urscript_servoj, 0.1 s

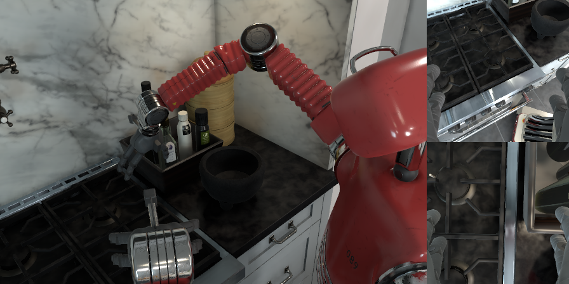R joints -49 133 29 90 -84 56 -14, 588 -464 178, 27 -25 -93, -67 -74 0, 126, tips 18 -74 147, 18 74 147, -18 74 147, -18 -74 147. L joints 64 34 -34 123 -93 85 -87, 438 35 359, 23 -74 -64, -96 -28 -2, 126, tips 18 74 147, 18 -74 147, -18 -74 147, -18 74 147. Torso joints 537. Camera 284 557 907, 7 -84 -54, -100 -6 -4
servoj([-0.8626, 2.3169, 0.5134, 1.5710, -1.4736, 0.9846, -0.2522]) # right
rq_move(0) # right
set_thumb([0.018, -0.074, 0.147]) # right
set_index([0.018, 0.074, 0.147]) # right
set_middle([-0.018, 0.074, 0.147]) # right
set_ring([-0.018, -0.074, 0.147]) # right
servoj([1.1249, 0.5985, -0.5868, 2.1495, -1.6214, 1.4795, -1.5251]) # left
rq_move(0) # left
set_thumb([0.018, 0.074, 0.147]) # left
set_index([0.018, -0.074, 0.147]) # left
set_middle([-0.018, -0.074, 0.147]) # left
set_ring([-0.018, 0.074, 0.147]) # left
set_torso([0.537])

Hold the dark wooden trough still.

servoj([-0.9178, 2.3274, 0.5101, 1.5372, -1.4821, 0.9412, -0.2524]) # right
